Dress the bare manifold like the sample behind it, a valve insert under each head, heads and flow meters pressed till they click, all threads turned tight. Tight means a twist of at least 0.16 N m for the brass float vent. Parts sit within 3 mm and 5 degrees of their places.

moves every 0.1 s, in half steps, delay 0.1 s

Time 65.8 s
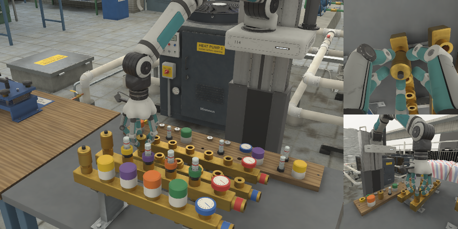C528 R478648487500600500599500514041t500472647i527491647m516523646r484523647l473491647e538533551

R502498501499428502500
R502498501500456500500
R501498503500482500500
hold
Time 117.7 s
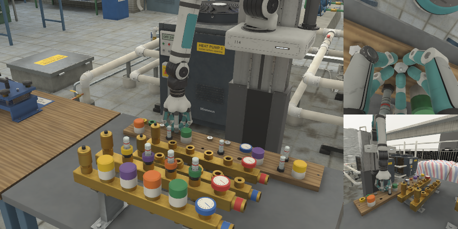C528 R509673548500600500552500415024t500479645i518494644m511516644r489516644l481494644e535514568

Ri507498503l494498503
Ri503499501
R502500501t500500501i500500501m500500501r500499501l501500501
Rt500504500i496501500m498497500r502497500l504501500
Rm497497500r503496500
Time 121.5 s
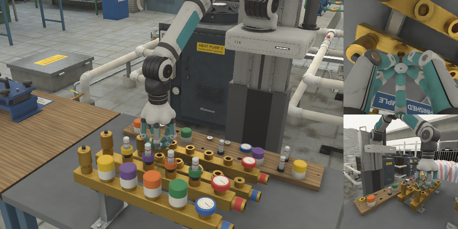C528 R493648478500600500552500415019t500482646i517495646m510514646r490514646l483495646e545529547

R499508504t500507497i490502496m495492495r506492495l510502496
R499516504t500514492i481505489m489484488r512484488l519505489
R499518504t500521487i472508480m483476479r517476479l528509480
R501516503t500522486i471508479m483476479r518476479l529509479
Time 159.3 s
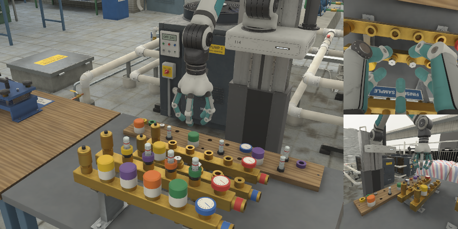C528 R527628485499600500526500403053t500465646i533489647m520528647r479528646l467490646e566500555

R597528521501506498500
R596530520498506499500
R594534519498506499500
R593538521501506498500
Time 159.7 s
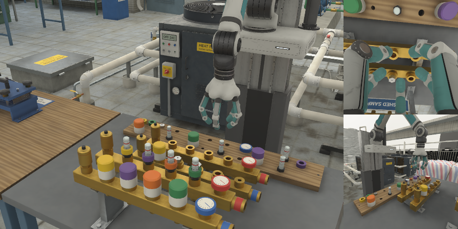C528 R548634489499600499521500402053t500465646i533489647m520528647r479528646l467490646e574497554

R591542520501506498500
R590544518500506500500
R582546518498506499500
R573544517498506499500
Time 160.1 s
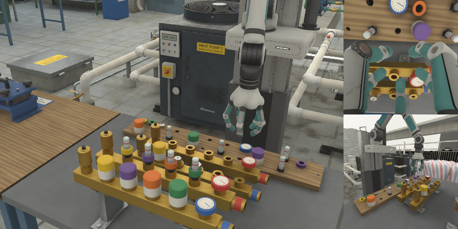C528 R568644492499600500517500401053t500465646i533489647m520528647r479528646l467490646e582499550

R552538512501506498500
R533530508501504498500
R515518506
hold
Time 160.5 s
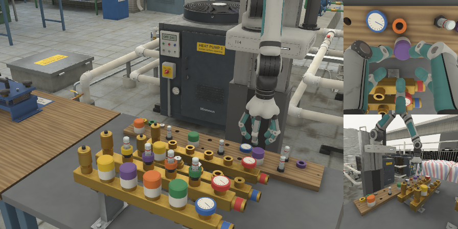C528 R578652494500600501513501401053t500465646i533489647m520528647r479528646l467490646e586502546

hold
hold
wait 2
R498498503
hold
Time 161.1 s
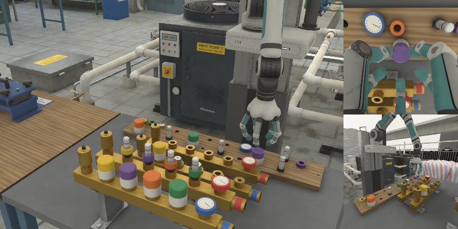C528 R578652494500600500513500401053t500465646i533489647m520528647r479528646l467490646e586502546

hold
hold
R499518502
R500540500
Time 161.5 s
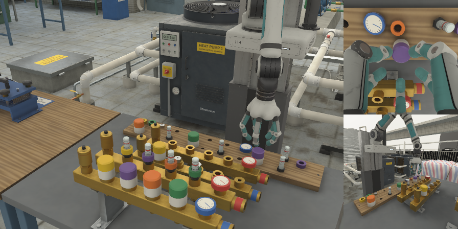C528 R578654494500600500513500401053t500465646i533489647m520528647r479528646l467490646e585503546

R500554500
R500554500
R498542503
R498524503497500501500
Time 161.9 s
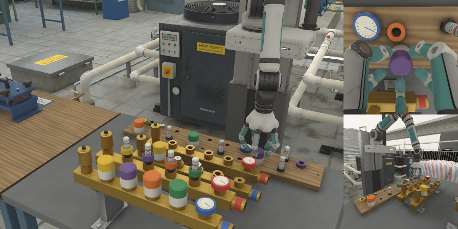C528 R578665494500600501513501401053t500465646i533489647m520528647r479528646l467490646e585511540

hold
R501500503
hold
hold
Rt500501500i498501500m499498500r501499500
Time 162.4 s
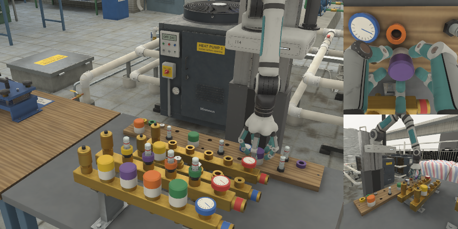C528 R578666494500600500513500401053t500466646i532489647m520528647r479528646l467490646e585512539

Rt500505500i495502500m497495500r503496500l504501501
hold
Rt500505500i495502500m497495500r503496500l504501500
Rt500505500i495502500m496495500r503496500l506502500
Rt500505500i495502500r503496500l506502500
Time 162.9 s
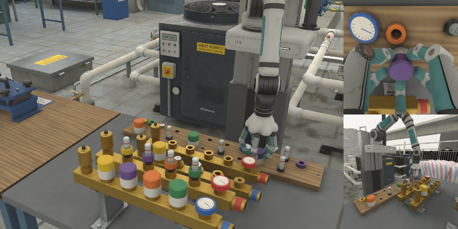C528 R578666494500600500513500401041t500472647i527491647m517522647r483524647l472491647e585512539

Rt500505500i495502500r503496500
Rt500501500i498501499m498498499r501499500l502501499
Rt500506497i490503495m493490495r506493496l510503495
Rt500512494i483505491m489484490r510486491l517505491
R499496502t500516492i478506488m486480487r513482488l522507488
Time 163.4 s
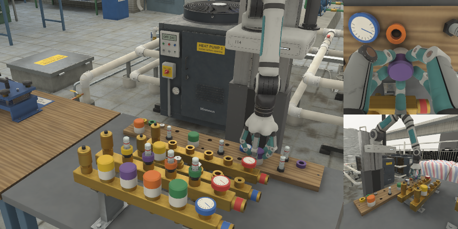C528 R578666494500600500513500401037t500474647i525492647m515521647r484522646l474492647e585512539

R496480502500498500500
R492462502500496500500r512484490
R473446493500492500500i480507489l520507489
R453438487500490500500
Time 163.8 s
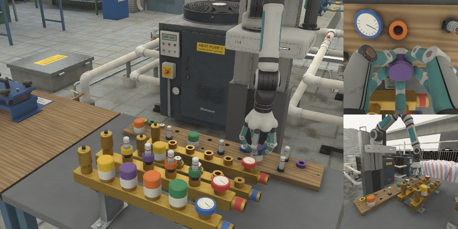C528 R576660493500600500516500401036t500474646i524492646m515520647r484521646l475492646e584507542

R432440479500490500500
R417448476500490500500
R411456474500490500500
R409462473500490500500
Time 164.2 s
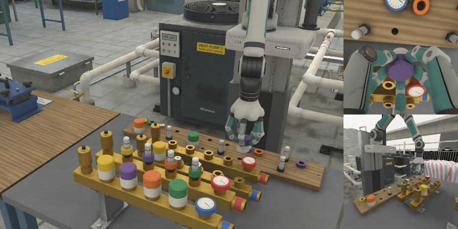C528 R559648487500600500524500403036t500474646i524492646m515520647r484521646l475492646e576504547

R407468472500490500500
R406472471500490500500
R404474470499488502500
R404478470499488502500
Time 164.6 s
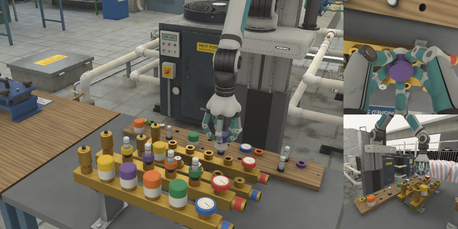C528 R539642481501600500532500405036t500474646i524492646m515520647r484521646l475492646e567507547

R404482470499490502500
R403486471500490500500
R409492473500490500500
R417496476499490502500
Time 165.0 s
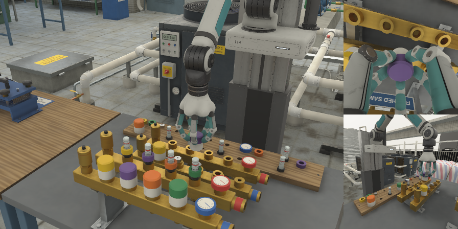C528 R518640474501600500539500408036t500474646i524492646m515520647r484521646l475492646e558516546

R438504481499492502500
R458510488499494502500
R479508495
hold
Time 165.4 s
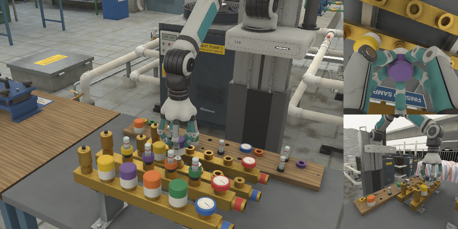C528 R508642470500600500543500410036t500474646i524492646m515520647r484521646l475492646e553523544

hold
hold
hold
hold
R502506501t500522487i470509481m481474480r519476482l529510482
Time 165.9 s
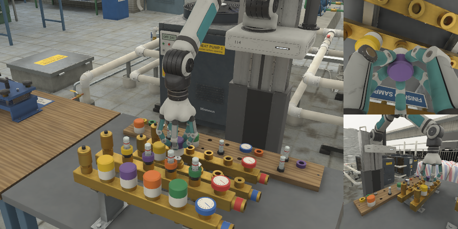C528 R508641470500600500543500410036t500474646i524492646m515520647r484521646l475492646e553523544

R503516502t500527482i464512473m477469472r523471475l536512474
R503518502t500528483i463512473m476468472l537512474
R501516503t500527483r523470474
R501518503
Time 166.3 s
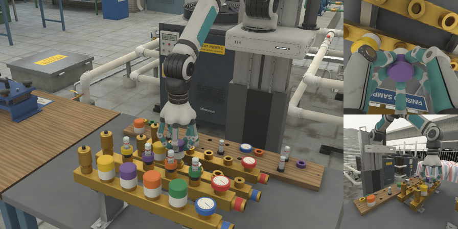C528 R508645470500600500543500410035t500475645i524493646m515521646r485521646l476493646e553525543

R501522503
R501522503
R499522502
R501522503
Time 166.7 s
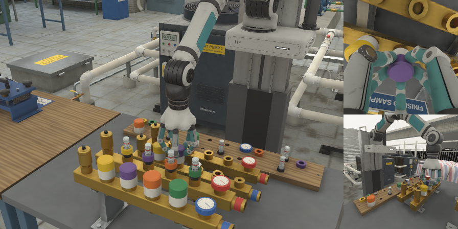C528 R508650470500600500543500410035t500475645i524493646m515521646r485521646l476493646e552528542

R501526503
R501536503
R501540506
R502536504
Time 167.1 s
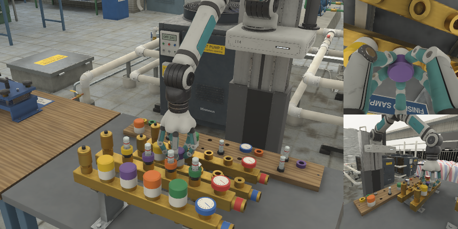C528 R508651470500600499543500410035t500475645i524493645m515520646r485521645l476492646e552530541

hold
R501528503
R501516503
R501506503
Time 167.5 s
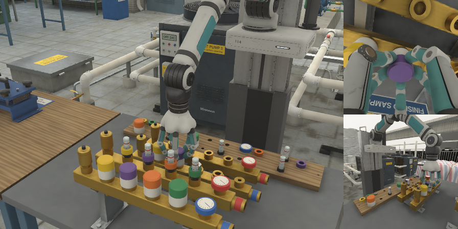C528 R508651470500600499543499410035t500475645i523493645m515520646r485521645l476492646e552530542

R501498503
hold
R499498502
hold
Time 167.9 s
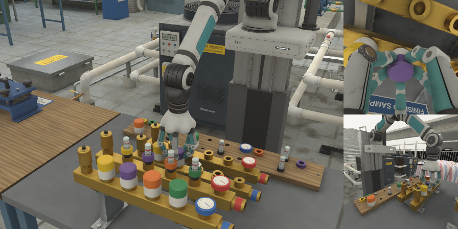C528 R508651470500600500543500410035t500475645i524493646m515520646r485521645l476492646e552529542

hold
R501498503
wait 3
Rt500517491i476508486m484479485r515480486l524508486
R499498502t500503498i495501498m497496498r503496498l505501498
Rt500499500i500500501m500500501r500500501l500500501
Ri501500500m500501500r500501500l499500500
Rt500500499
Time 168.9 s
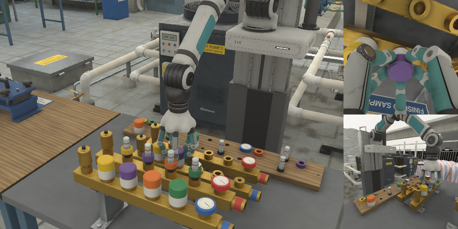C528 R508651470500600500543500410040t500473646i526492647m517522647r483523646l473492647e552529542

Rt500500499i500500499m500500499r500500499l500500499
Rt500497499i503499499m502503499r498503499l497499499
R501496503t500493501i507498500m504506500r496505500l493498500
R501476503t500493501i508497500m505507500r496506501l493498500
R499450504t500496501i505498501m503504500r498503501l496498501
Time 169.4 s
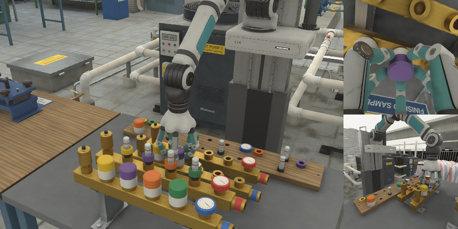C528 R508650470500600500543500410050t500467646i531490646m520527646r481527646l468490646e552528542

R496424512500502500500m501501500
R490412525500504500500
R479416544500506500500i499500500
R470432564501508498500m499500500
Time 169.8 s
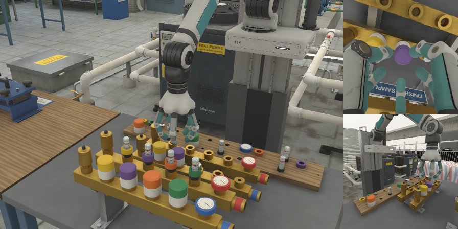C528 R506633475499600499541500409053t500466646i533489647m521528646r480528646l467489647e554515549

R460456582501510498500
R456476591500510500500
R454494595500510500500
R455506593500510500500
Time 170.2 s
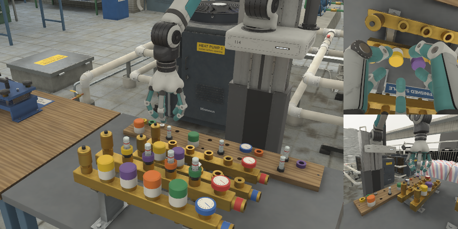C528 R497627493500600499534499406053t500466646i533489647m520528646r480528646l467489647e551506559

R455516593502508501500
R455522593502508501500
R456528591500510500500
R457530590500510500500
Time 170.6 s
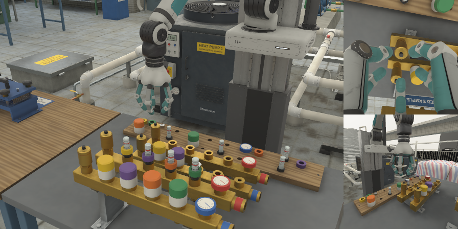C528 R487631513500600499527499404053t500466646i533489647m520528646r480528646l467489647e545503567

R458534588502510501500
R459538586502508501500
R459542586500508500500
R461544585500510500500
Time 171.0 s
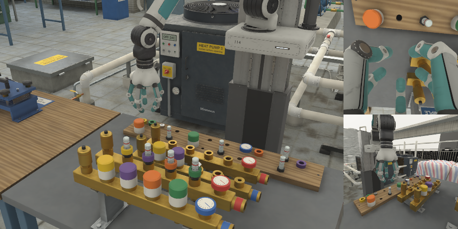C528 R478640532500600499521499402053t500466646i533489647m520528646r480528646l467489647e538506573

R464546577500510500500
R469546569502508501500
R477538550502508501500
R486530531
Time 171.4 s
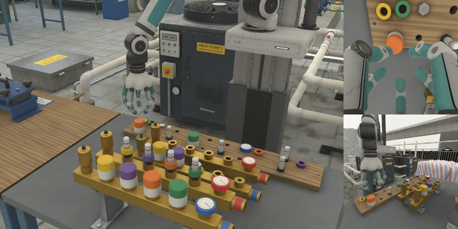C528 R471650546500600500514500401053t500466646i533489647m520528646r480528646l467489647e531511578

R494516515
R500504507
hold
R503498499500502500500
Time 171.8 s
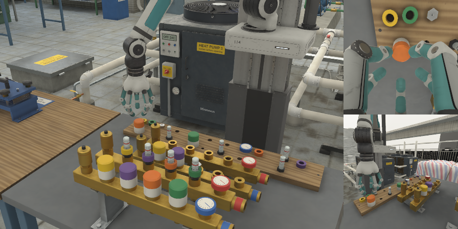C528 R470652548500600500514500401053t500466646i533489647m520528646r480528646l467489647e529512579

R503498499
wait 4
R504498501
hold
hold
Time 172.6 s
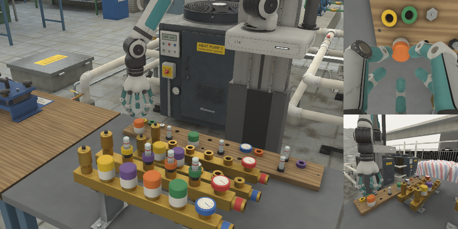C528 R470652548500600500513500401053t500466646i533489647m520528646r480528646l467489647e529512579

hold
R502518504
R502540504
R501556503
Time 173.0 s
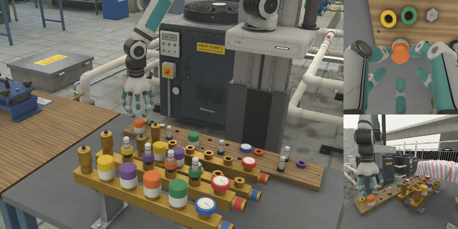C528 R470657548501600500513500401053t500466646i533489647m520528646r480528646l467489647e528515578

R500554500
R502542501
R502524501
hold
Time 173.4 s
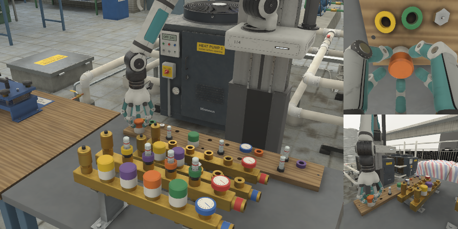C528 R470666548501600500513500401053t500466646i533489647m520528646r480528646l467489647e525522576

hold
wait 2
Rt500502500i497501500m498497500r502497500l504502500
Rt500504500i495502500m498496500r503496500l505502500
Rm498496500l505502500
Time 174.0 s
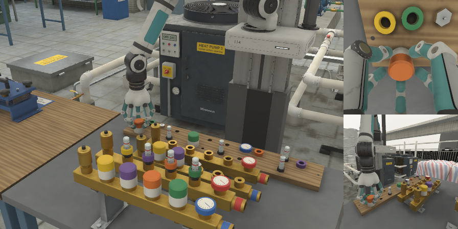C528 R470666548500600500513500401050t500467646i532490647m519527646r481527646l469490647e525522576

Rt500504501i495502500m497496500r503496500l505502500
Rt500504501i495502500m497496500r503496500l505502500
Rt500504500i495502500m497496500r503496500l505502500
Rt500506500i499500500m497496500r503496500l503501500
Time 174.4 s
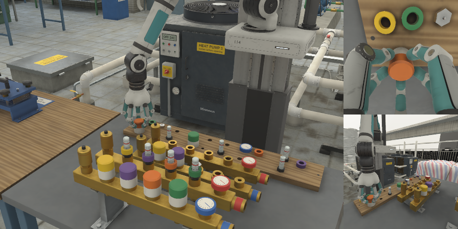C528 R470666548500600500513500401040t500472647i527491647m517523647r484523647l474492647e525522576

Rt500502499i497501499m499499499r501498499l503501499
Rt500507497i489503495m494492496r506492496l511503495
Rt500512494i481506491m489485491r510485491l518506491
Rt500516492i477507487m487482488r513482488l522507487
Ri478507488l522507488
R502488501499498502500m488483489
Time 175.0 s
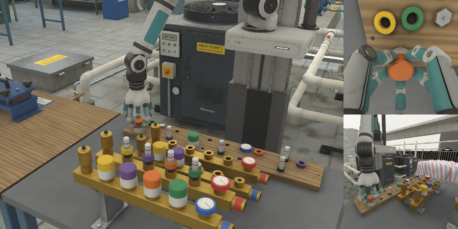C528 R470666548500600500513500401036t500474646i525492647m515521646r485521646l476492646e525522576

R503468499l521507489
R508444491500496500500r512484490
R518424478500494500500
R527416461500492500500
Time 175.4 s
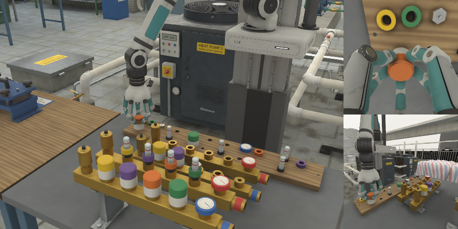C528 R471658547500600500515500401036t500474646i525492646m515521646r485521646l476492646e529514577

R538418446500492500500
R544426433501492498500
R549434427501492498500
R550442421500492500500
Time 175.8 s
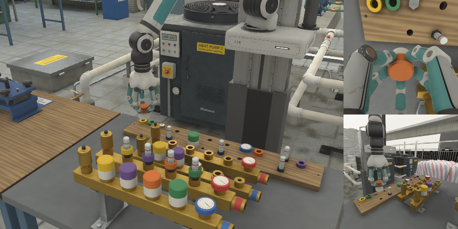C528 R479641534500600500521500402036t500474646i525492646m515521646r485521646l476492646e539504573

R552450419500492500500
R554456416498492499500
R555460414498492499500
R556466412498492499500
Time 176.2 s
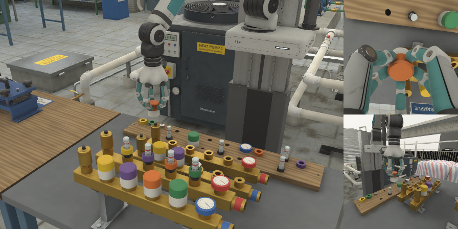C528 R490631516500600500527500404036t500474646i525492646m515521646r485521646l476492646e548501567

R556472412500492500500
R556478412500494500500
R557484411498494499500
R558490409498492499500
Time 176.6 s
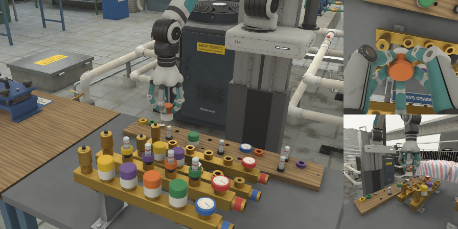C528 R502626496499600500532500405036t500474646i525492646m515521646r485521646l476492646e555503559

R558496409498492499500
R556506410500492500500
R554518411500492500500
R550534421498492499500
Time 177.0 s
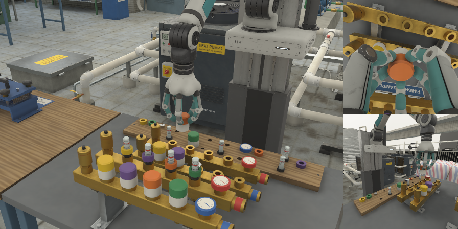C528 R515627476499600501538501407036t500474646i525492646m515521646r485521646l476492646e559511549

R543552435498492499500
R528558456498494499500
R515552479497496501500
R503534495497498501500
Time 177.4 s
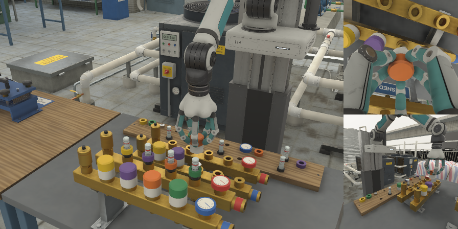C528 R523638463500600501542501409036t500474646i525492646m515521646r485521646l476492646e561522541

R499514502
hold
hold
hold
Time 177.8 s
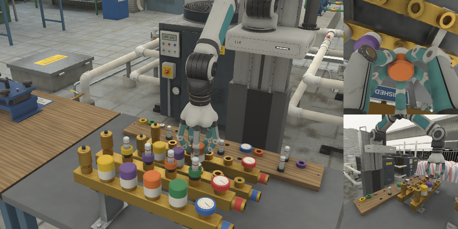C528 R523641462500600500543500410036t500474646i525492646m515521646r485521646l476492646e561523540

hold
hold
R498496503
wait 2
R499498504i478506489m489483490r513484490
hold
R499500504t500518491i474507485m486479487r516481487l525509485
R499508504t500526484i464511474m479471476r522472476l535512474
R499516504t500528483i462512472m478469474r522470474l537512473
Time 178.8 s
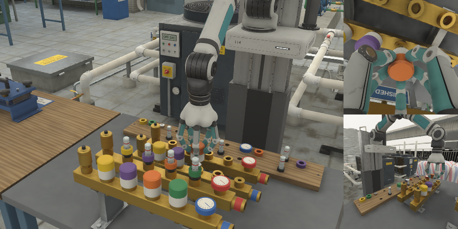C528 R523642462500600500543500410035t500474646i525492647m516521646r486521646l476493646e560523540

R499518502
R499516502i462512472m477469473
R501518503
R501520503
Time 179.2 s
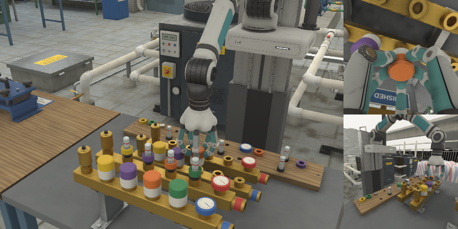C528 R523646462500600500543500410035t500475646i525492646m516521646r486521646l477493646e560526539

R501522503
R499522504
R499522504
R499528504
